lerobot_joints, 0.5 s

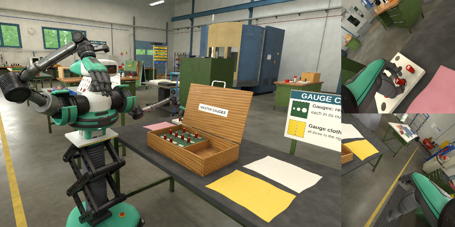R joints 144 52 -88 96 -84 98 -135, 470 -210 441, 0 0 -100, 100 0 0, 96, tips 15 -12 123, 21 106 124, 4 106 125, -13 107 122, -28 104 102. L joints 147 141 -97 89 49 -75 4, 130 785 52, 1 0 -100, -49 -87 0, 26, tips 15 -26 124, 24 -67 126, 6 -67 125, -10 -41 66, -21 -39 60. Torso joints 224. Base. Camera 1242 -667 573, -64 73 -25, 75 66 3
{"right_j1.pos": 143.6, "right_j2.pos": 52.0, "right_j3.pos": -87.6, "right_j4.pos": 96.3, "right_j5.pos": -84.0, "right_j6.pos": 98.2, "right_j7.pos": -135.2, "right_grip.pos": 100, "right_thumb_x.pos": 14.9, "right_thumb_y.pos": -12.0, "right_thumb_z.pos": 123.1, "right_index_x.pos": 21.1, "right_index_y.pos": 105.6, "right_index_z.pos": 124.2, "right_middle_x.pos": 3.9, "right_middle_y.pos": 106.3, "right_middle_z.pos": 125.3, "right_ring_x.pos": -12.6, "right_ring_y.pos": 106.7, "right_ring_z.pos": 121.6, "right_little_x.pos": -28.2, "right_little_y.pos": 104.4, "right_little_z.pos": 102.2, "left_j1.pos": 146.9, "left_j2.pos": 141.2, "left_j3.pos": -97.3, "left_j4.pos": 89.3, "left_j5.pos": 48.7, "left_j6.pos": -74.9, "left_j7.pos": 3.6, "left_grip.pos": 27, "left_thumb_x.pos": 15.2, "left_thumb_y.pos": -26.0, "left_thumb_z.pos": 124.3, "left_index_x.pos": 24.0, "left_index_y.pos": -66.9, "left_index_z.pos": 125.6, "left_middle_x.pos": 6.1, "left_middle_y.pos": -67.1, "left_middle_z.pos": 125.4, "left_ring_x.pos": -9.6, "left_ring_y.pos": -40.7, "left_ring_z.pos": 66.3, "left_little_x.pos": -21.3, "left_little_y.pos": -38.6, "left_little_z.pos": 60.0, "t1.pos": 224.3, "forward.pos": 0.0, "left.pos": 0.0, "turn_left.pos": 0.0}

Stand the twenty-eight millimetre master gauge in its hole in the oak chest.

{"right_j1.pos": 143.6, "right_j2.pos": 52.0, "right_j3.pos": -87.6, "right_j4.pos": 96.3, "right_j5.pos": -84.0, "right_j6.pos": 98.2, "right_j7.pos": -135.2, "right_grip.pos": 100, "right_thumb_x.pos": 14.9, "right_thumb_y.pos": -12.0, "right_thumb_z.pos": 123.1, "right_index_x.pos": 21.1, "right_index_y.pos": 105.6, "right_index_z.pos": 124.3, "right_middle_x.pos": 3.9, "right_middle_y.pos": 106.3, "right_middle_z.pos": 125.3, "right_ring_x.pos": -12.6, "right_ring_y.pos": 106.7, "right_ring_z.pos": 121.6, "right_little_x.pos": -28.2, "right_little_y.pos": 104.3, "right_little_z.pos": 102.2, "left_j1.pos": 146.9, "left_j2.pos": 141.2, "left_j3.pos": -97.3, "left_j4.pos": 89.3, "left_j5.pos": 48.7, "left_j6.pos": -74.9, "left_j7.pos": 3.6, "left_grip.pos": 13, "left_thumb_x.pos": 15.3, "left_thumb_y.pos": -32.5, "left_thumb_z.pos": 124.3, "left_index_x.pos": 24.1, "left_index_y.pos": -57.6, "left_index_z.pos": 125.7, "left_middle_x.pos": 6.1, "left_middle_y.pos": -59.4, "left_middle_z.pos": 125.4, "left_ring_x.pos": -9.6, "left_ring_y.pos": -40.8, "left_ring_z.pos": 66.3, "left_little_x.pos": -21.1, "left_little_y.pos": -38.6, "left_little_z.pos": 60.1, "t1.pos": 224.3, "forward.pos": -0.1, "left.pos": 0.0, "turn_left.pos": 0.0}
